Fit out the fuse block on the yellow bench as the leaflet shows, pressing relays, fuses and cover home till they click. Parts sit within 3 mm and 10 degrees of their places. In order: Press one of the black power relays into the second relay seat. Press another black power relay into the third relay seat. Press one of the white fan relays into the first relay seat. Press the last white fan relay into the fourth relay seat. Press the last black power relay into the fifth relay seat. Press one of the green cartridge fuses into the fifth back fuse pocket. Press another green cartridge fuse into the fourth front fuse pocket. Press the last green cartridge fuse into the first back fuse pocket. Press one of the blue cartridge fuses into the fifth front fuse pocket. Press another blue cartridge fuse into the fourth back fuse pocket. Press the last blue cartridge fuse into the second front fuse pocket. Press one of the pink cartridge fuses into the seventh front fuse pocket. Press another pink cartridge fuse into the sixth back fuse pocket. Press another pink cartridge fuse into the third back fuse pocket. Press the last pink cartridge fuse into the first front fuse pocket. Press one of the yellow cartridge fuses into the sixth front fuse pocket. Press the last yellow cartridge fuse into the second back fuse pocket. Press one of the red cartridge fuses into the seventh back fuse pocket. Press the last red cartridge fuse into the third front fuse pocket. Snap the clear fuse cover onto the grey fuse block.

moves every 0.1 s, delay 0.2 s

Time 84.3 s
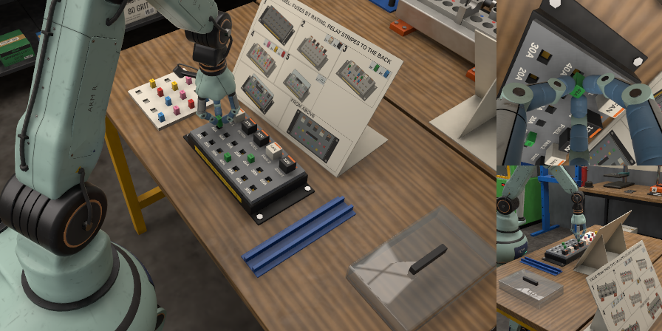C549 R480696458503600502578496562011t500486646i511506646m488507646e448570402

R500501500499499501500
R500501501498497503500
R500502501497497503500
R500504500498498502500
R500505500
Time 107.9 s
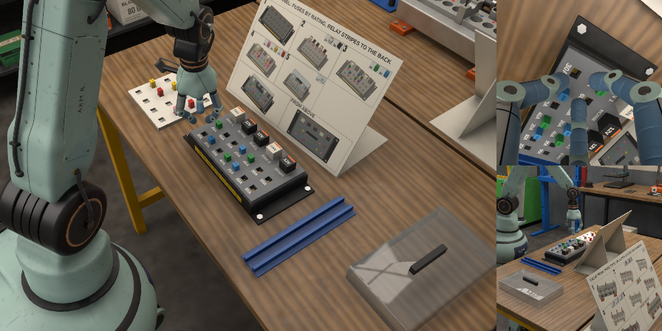C549 R466689458501600501582499557025t500480646i517510646m482510646e442566398

R470515541
R474525537500500501500i501501500
R481528527
R490525515
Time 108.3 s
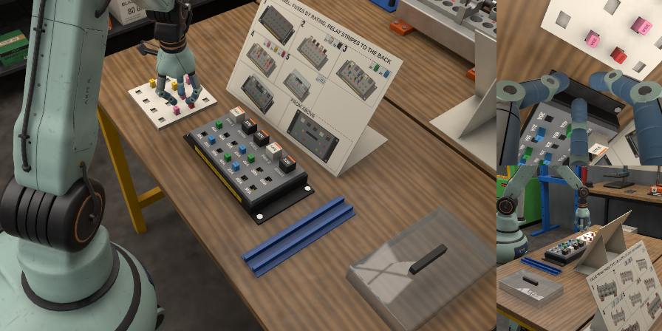C549 R453695476500600500582500557025t500480646i518510646m482511646e440574412

R497517505501501500500t500499500
hold
hold
hold
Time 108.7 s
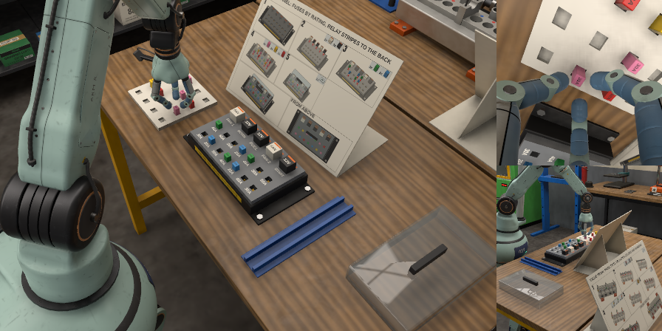C549 R451703480500600500583500556026t500479646i518511646m482511646e440579419

R500503500500498500500
R500507500
R500509500500499500500
R501510499500499500500t500504500i497498500m503498500
